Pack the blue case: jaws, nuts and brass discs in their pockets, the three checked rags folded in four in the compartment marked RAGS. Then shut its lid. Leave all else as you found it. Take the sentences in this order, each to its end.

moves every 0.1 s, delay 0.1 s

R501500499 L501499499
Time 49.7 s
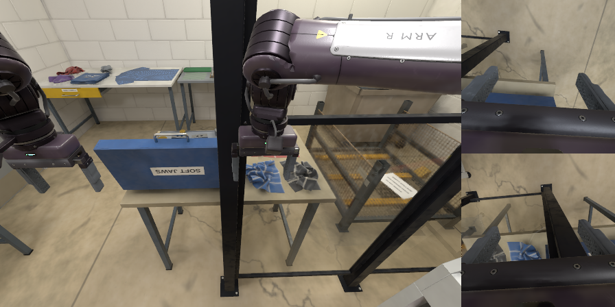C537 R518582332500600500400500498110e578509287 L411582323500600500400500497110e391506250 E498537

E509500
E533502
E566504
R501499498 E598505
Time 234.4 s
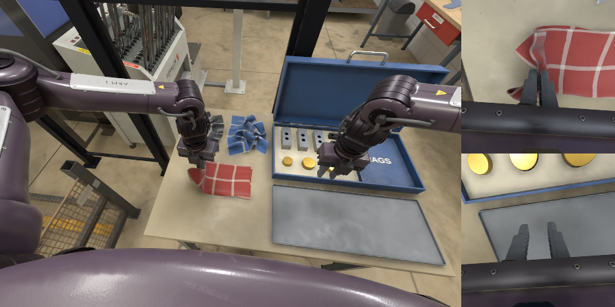C556 R572632318500600500598500482026e617531267 L474645335497600501598504483004e415545311 E507556

L513485497501500505500e525486508
L514484496501500506500e529477507
L514485496501500506500e533479506
L515488496501500507500e536482505
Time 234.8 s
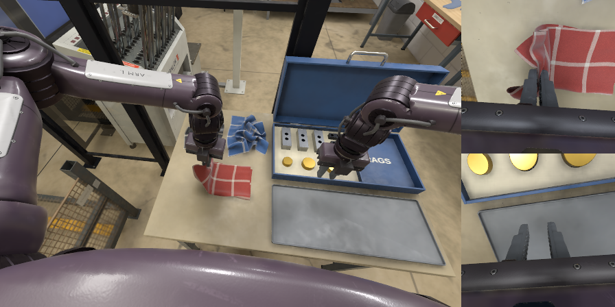C556 R572632318500600500598500482026e616531267 L480639333489599502598511483004e426536313 E507556

L517491496502500507500e540481503
L518497495502500507500e542487502
L518502496501500507500e544491500
L517508496501500506500e541497499
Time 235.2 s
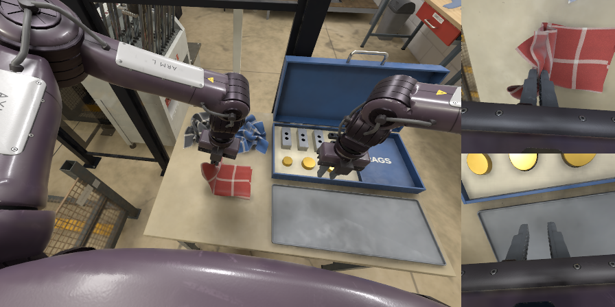C556 R572632318500600500598500482026e616531267 L488636332478598504596522483003e444530314 E507556

L515512496501500505500e536505499
L514514496501500504500
L514514496501500504500
L514514496501500505500
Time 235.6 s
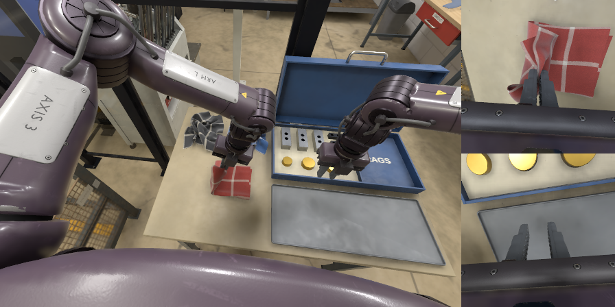C556 R572632318500600500598500482026e616531267 L495642331471595505594530484003e458534314 E507556

L514514496501500505500
L514514497502501505500
L513514497501501505500
L512512496501500504500
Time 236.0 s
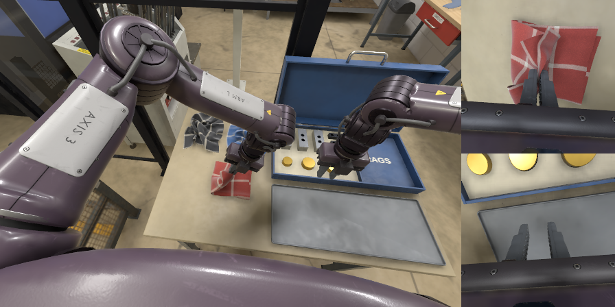C556 R572632318500600500598500482026e616531267 L502648330463593507591538484003e471541311 E507556

L511511497501500503500
L509509498501500503500
L506507497501500503500
L504505498e509513496
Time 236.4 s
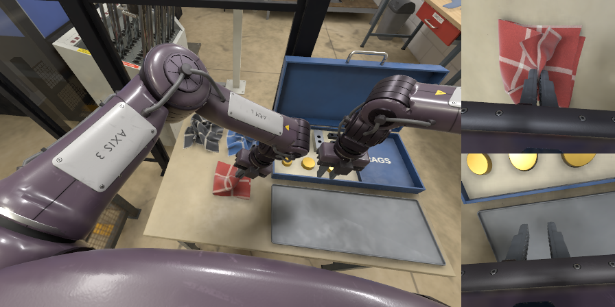C556 R571632318500600500598500482026e616531267 L507653329458590508589543484003e479546307 E507556

L503503498500500501500e507510498
hold
hold
L499499499
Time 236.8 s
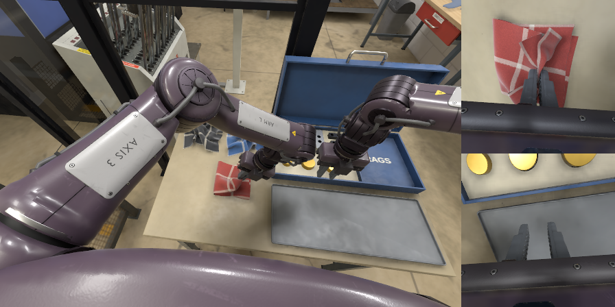C556 R571632318500600500598500482026e616531267 L508654328457590508588544484003e480548307 E507556

hold
hold
L499501499
L499502499500500499500
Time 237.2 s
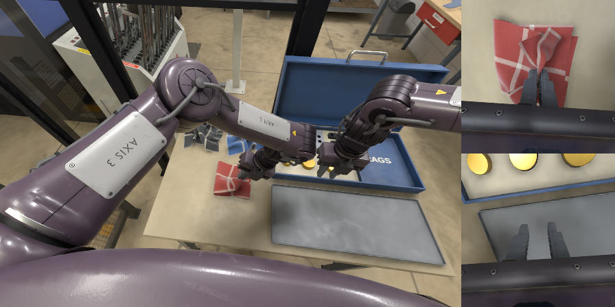C556 R571632318500600500598500482026e616531267 L508655329457590508588544484003e481549307 E507556

L499503498500500498500
L499504498500500498500
L499503499500500498500
L498502499
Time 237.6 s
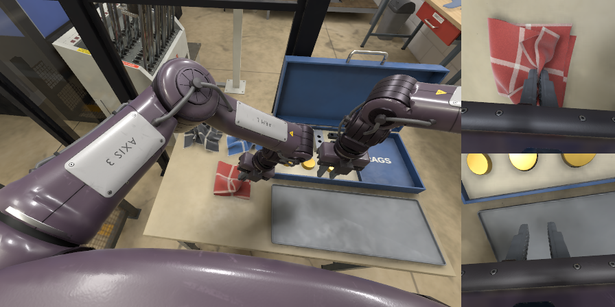C556 R571632318500600500598500482026e616531267 L508656328459591508590542484003e479549308 E507556

hold
hold
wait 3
L498499500
hold
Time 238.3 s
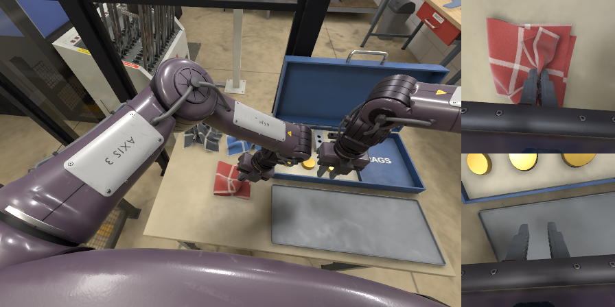C556 R571632318500600500598500482026e616531267 L508657328459591508590541484003e479549308 E507556

hold
hold
L499499499500500500521
hold
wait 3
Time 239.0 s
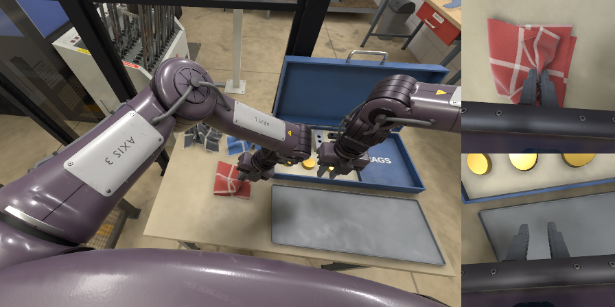C556 R571632318500600500598500482026e616531267 L508657328459591508590541484018e479549308 E507556

hold
hold
hold
L500499498499500498500
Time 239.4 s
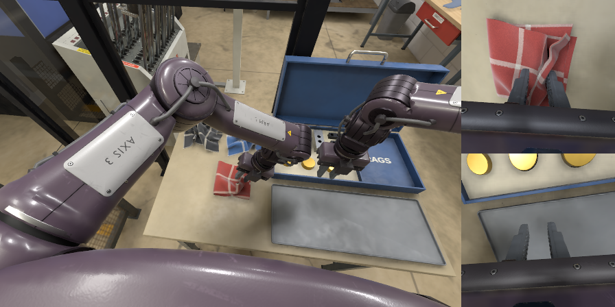C556 R571632318500600500598500482026e616531267 L508657328459591508590541484024e479549308 E507556

L502499498499500497500
L505498498499500496500
L509498497499500494500
L512496497499500491500
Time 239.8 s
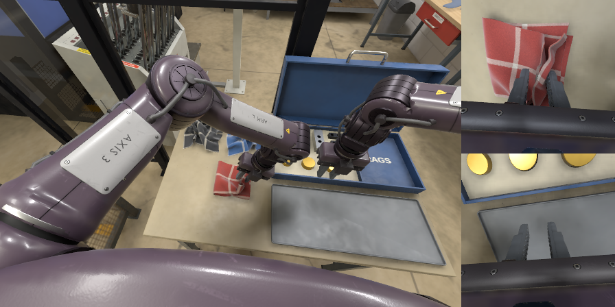C556 R571632318500600500598500482026e616531267 L510656328464593506592536484024e476548309 E507556

L513493497498500490500
L512490497498500490500
L509488497499500491500
L507488497499500493500
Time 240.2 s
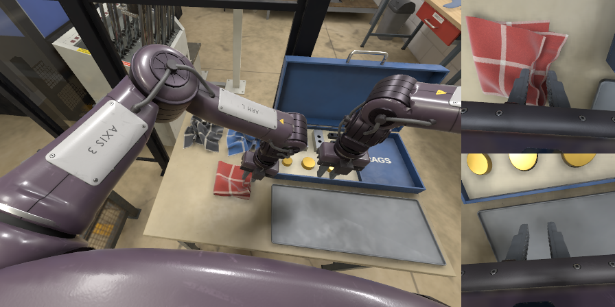C556 R571632318500600500598500482026e616531267 L516653327478597504596522483024e469545312 E507556

L506489498499500494500
L505491498499500495500
L503492498499500496500
L501495499499500497500
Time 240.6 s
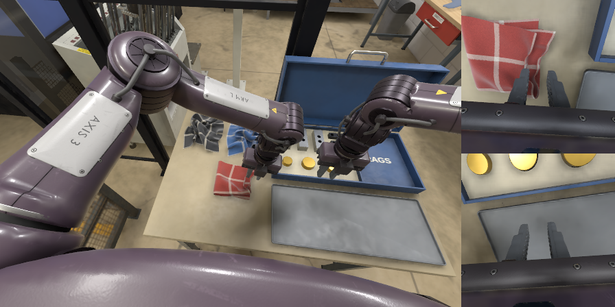C556 R571632318500600500598500482026e616531267 L519649326486599502597514483024e465542313 E507556

L501497499
L500498499500500499500
hold
hold
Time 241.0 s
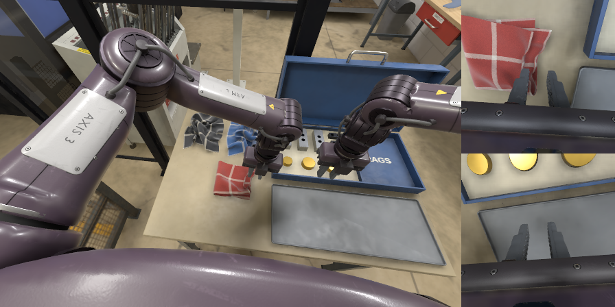C556 R572632318500600500598500482026e616531267 L519648326489599502598512483024e464542313 E507556

hold
L496496499500499499500
L492492499500498498500
L486486500500496497500
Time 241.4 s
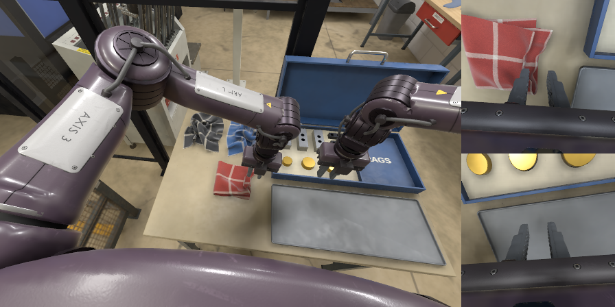C556 R571632318500600500598500482026e616531267 L518646326490599502598510484024e461541314 E507556

L480480500500493495500
L473476501499492493500
L467476502499490493500
L469482502499487496500e461491498
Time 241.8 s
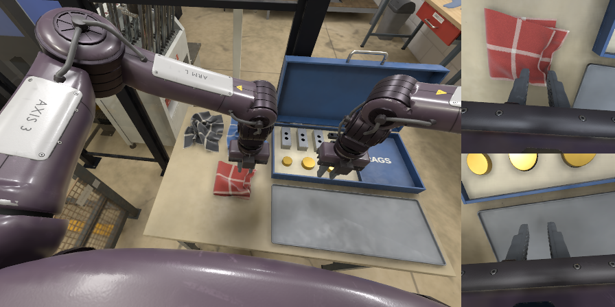C556 R571632318500600500598500482026e616531267 L507637327499600500600501496024e441536315 E507556

L475490501500485499500e475493497
L477494501500484500500e479498497
L476495502500484500500
L474496503500483500500
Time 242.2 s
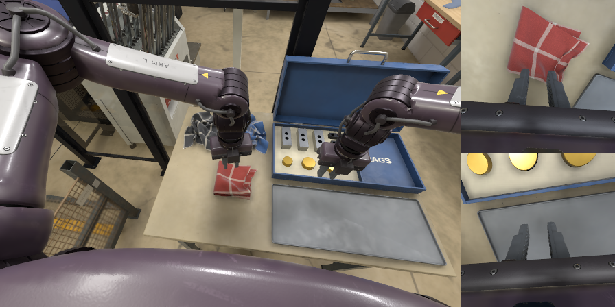C556 R572632318500600500598500482026e616531267 L496633329500600500598500520024e430534314 E507556

L473497503500483500500
L473498503499484500500
L473498503499484500500
L473498502500483500500
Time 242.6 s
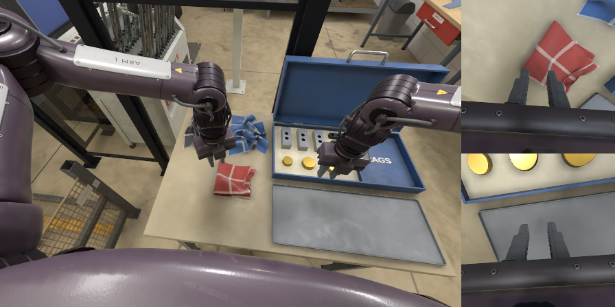C556 R572631318500600500598500482026e616531267 L485632330501600500589500545024e419535311 E507556

L473498502500483501500
L473497503500484501500
L473497503500484500500
L473498502500484500500e481500490
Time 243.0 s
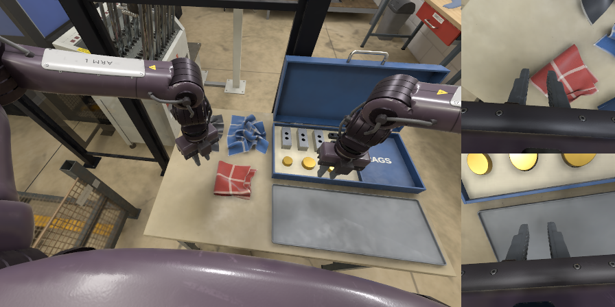C556 R572631318500600500598500482026e616531267 L473631332500600500575500566024e409536307 E507556

L473498502500484500500e483500490
L474498503500483500500e481501489
L474498503500483500500
L474497503500484500500
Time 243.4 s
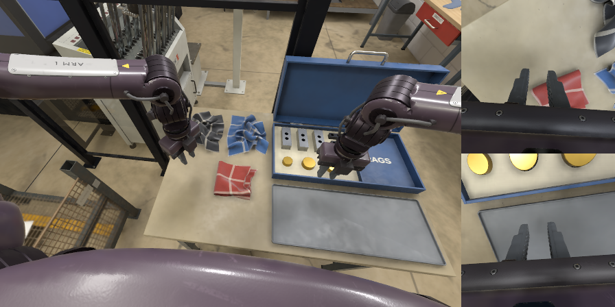C556 R572632318500600500598500482026e616531267 L462631334501600500556500583024e400536301 E507556

L473497503500484500500
L473498502500484501500
L474498502500484501500
L477497502500485500500
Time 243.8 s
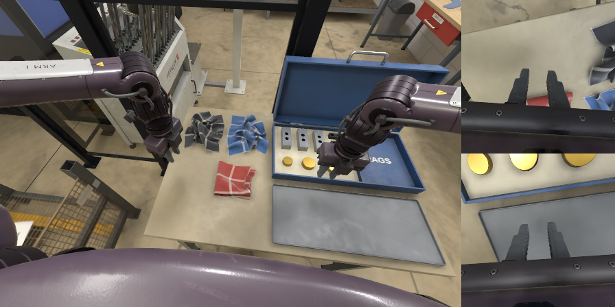C556 R572632318500600500598500482026e617531267 L450630335500600500533500594024e392538295 E507556

L479497502500487500500
L483498502500489500500
L486499501500491500500
L490499500500493500500
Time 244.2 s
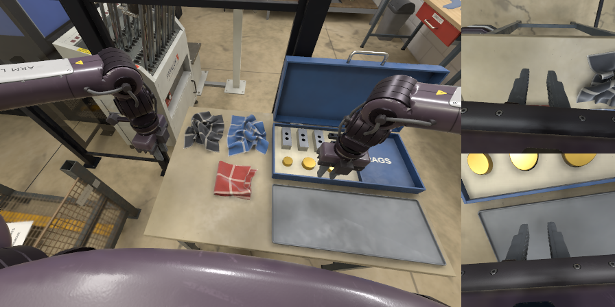C556 R572632318500600500598500482026e617531267 L442630336501600500516500599024e388539291 E507556

L493499500500496501500
hold
hold
L500499499
hold
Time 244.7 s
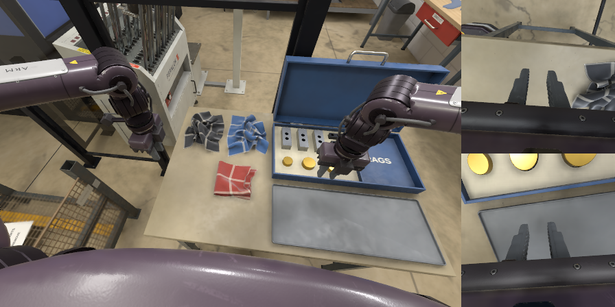C556 R572632318500600500598500482026e617531267 L440629337500600500513500599024e387539290 E507556

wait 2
L501499499
hold
L501500498
hold
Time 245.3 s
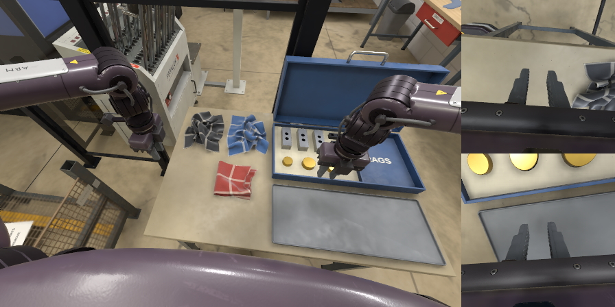C556 R572632318500600500598500482026e617531267 L441629337500600500513500599024e388539290 E507556

hold
L500499499
R497500499
R492501500500499500500
R484501501500499500504
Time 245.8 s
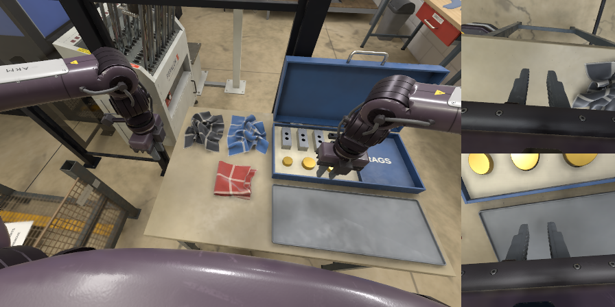C556 R570632318500600500598500483026e616531269 L441629337500600500513500599024e387539291 E507556

R475502503
R466503505500500499500
R459504506500499499500
R454505506500499499503
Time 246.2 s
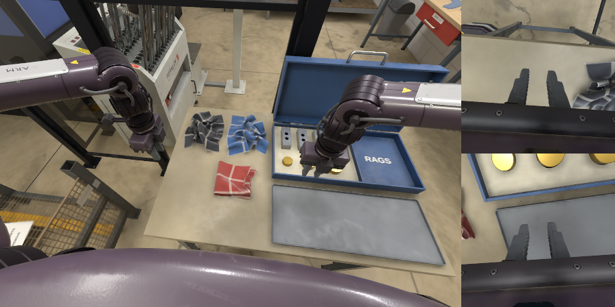C556 R556634321501600500599499484030e607531279 L441629337500600500513500599024e388539291 E507556

R453505506e465501531
R453505506500499500500
R453505506
R453505506500499500500
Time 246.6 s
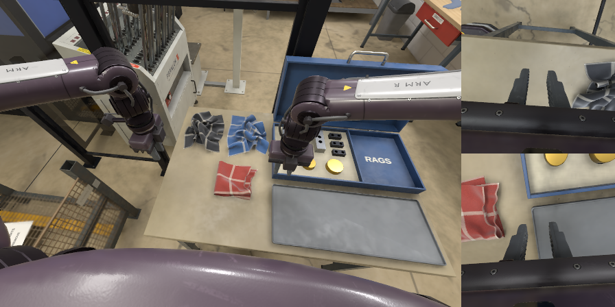C556 R535636324502600499599498485029e591533292 L441630336500600500513500599024e388539290 E507556

R453505506500499499505
R453505506501499499503
R453505506501499500500e456505514
R454505506500499500500 Le502498502
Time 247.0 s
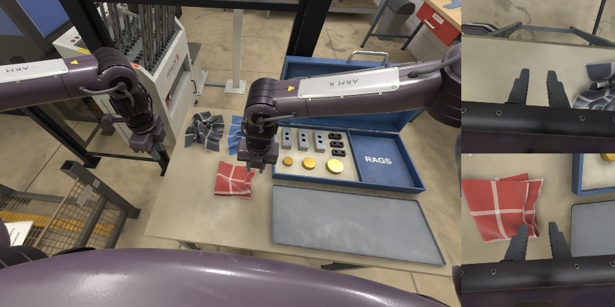C556 R514639327503600499599497486034e572536300 L441630336500600500513500599024e388539290 E507556

R454505506
R456507506500499500500
R459512505
R468516504501499500500
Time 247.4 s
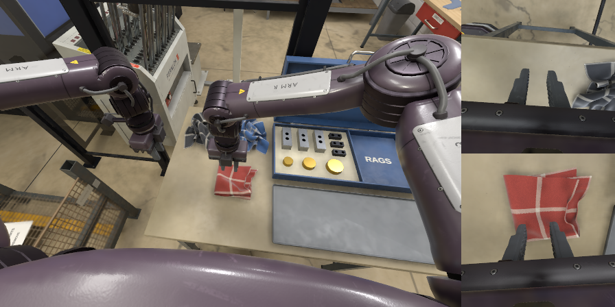C556 R494643330504600498599496487032e552541302 L441629336500600500513500599024e388539290 E507556

R482518502
R493519501
R499520500501500500504
R501519499
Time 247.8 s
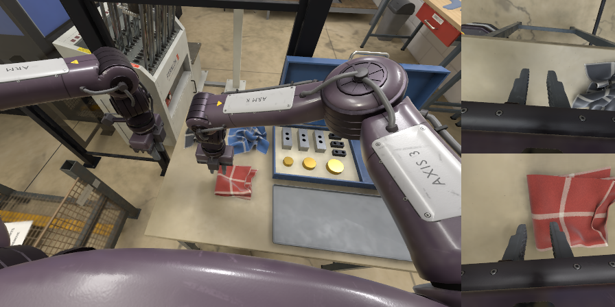C556 R489652331504600499599495488032e545547302 L441629336500600500513500599024e388539291 E507556

R500517498
R500514498
R501511499500500501497
R502508499
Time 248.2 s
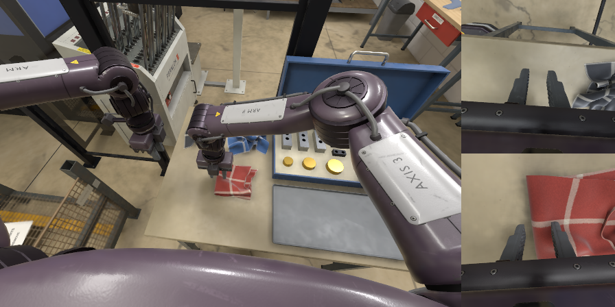C556 R488658331504600499599496488036e544552302 L441630336500600500513500599024e389539290 E507556

R502506499500500500500
R501503499
hold
hold
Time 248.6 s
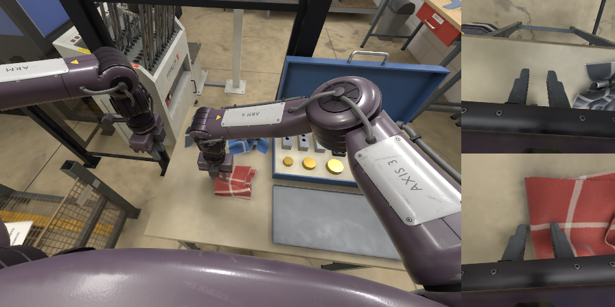C556 R489660331504600499599496488033e543553302 L441630336500600500513500599024e388539290 E507556

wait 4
R502499499
hold
hold
hold
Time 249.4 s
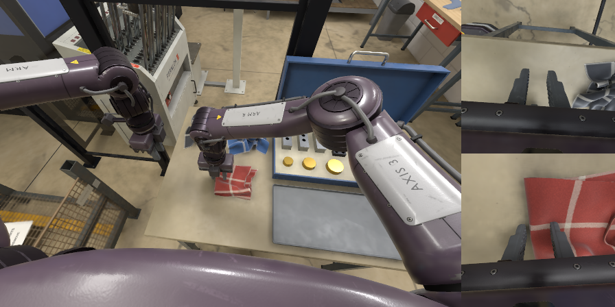C556 R489660331504600499599496488033e543553302 L441629336500600500513500599024e388539290 E507556

R501500498
R501501498
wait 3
R501500499
hold
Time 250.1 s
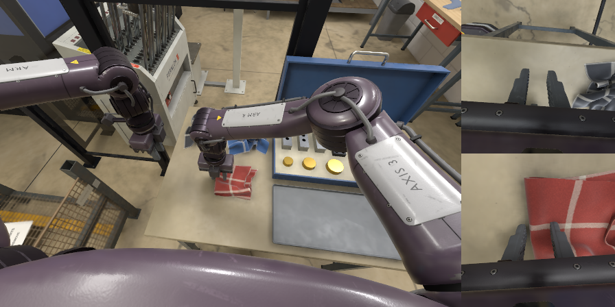C556 R489661331504600499599496488033e543553302 L441629336500600500513500599024e388539290 E507556

hold
R502499499500500500489
R503499498
R504499498500500500478
R505499499
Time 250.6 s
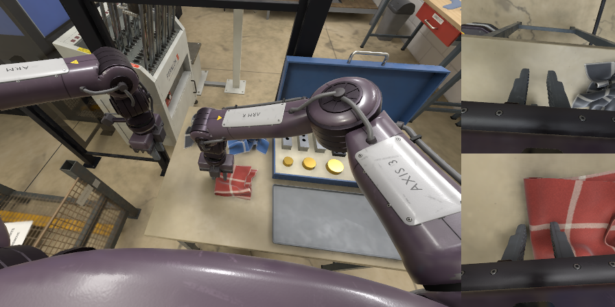C556 R489661331504600499599496488033e544553302 L441630336500600500513500599024e388539290 E507556

R506499498500500500468
R506499498
R506500498
R505502498
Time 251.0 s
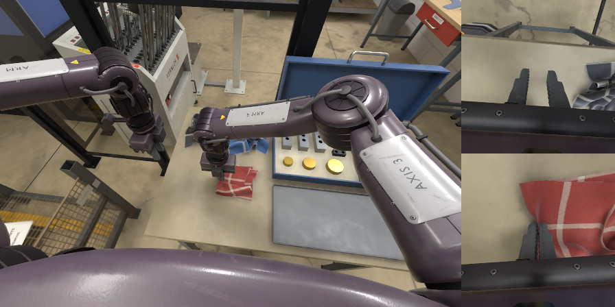C556 R491660331504600499599496488002e546553302 L441629336500600500513500599024e388539291 E507556

R504501498
hold
R502500499
hold
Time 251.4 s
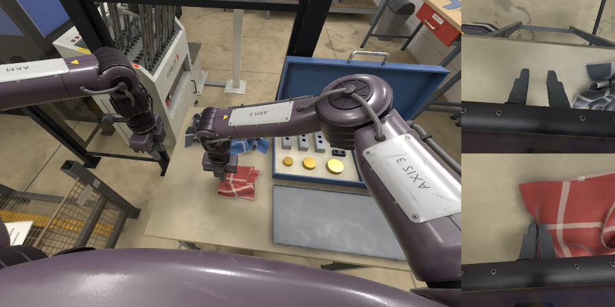C556 R492660331504600499599496488002e547552302 L441630336500600500513500599024e388539291 E507556

hold
hold
R501500498501500500524
hold
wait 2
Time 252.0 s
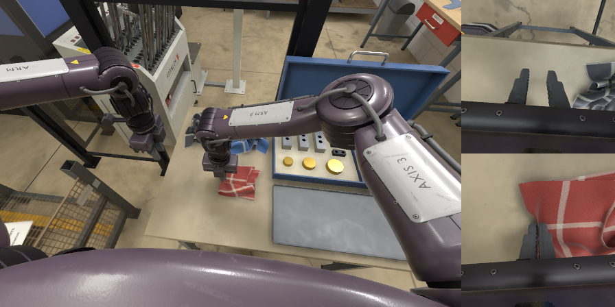C556 R492660331504600500599496488002e547552302 L441629336500600500513500599024e388539291 E507556

hold
R500500499
hold
hold
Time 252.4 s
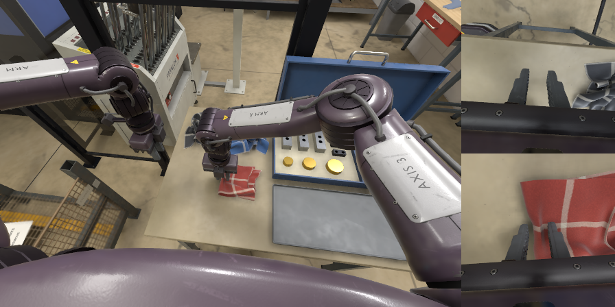C556 R492661330504600500599496488026e547553302 L441629336500600500513500599024e388539290 E507556

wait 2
R501498499
R501497499
R501496499
R500495499
